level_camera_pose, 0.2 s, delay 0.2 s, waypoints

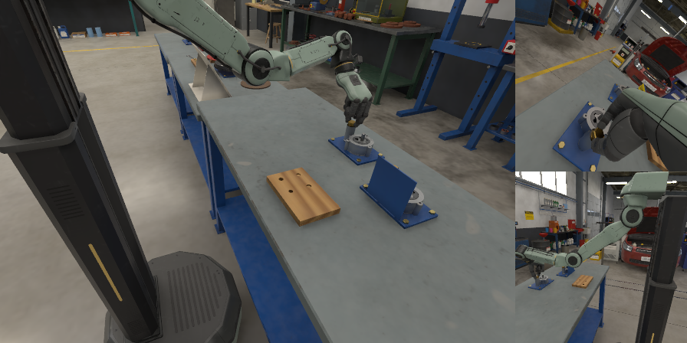R 346 421 879, 1 100 0, 42 -1 -91, 8, tips 18 37 149, 21 75 150, 9 54 76, -14 51 68. Base. Camera 518, 1 60 80, 100 -1 0
R586605470501600500542499409008t500500500i500500500m500500500r500500500 B500500500

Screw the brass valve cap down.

R586605470500600500512500401000t504513496i502488497m500499501
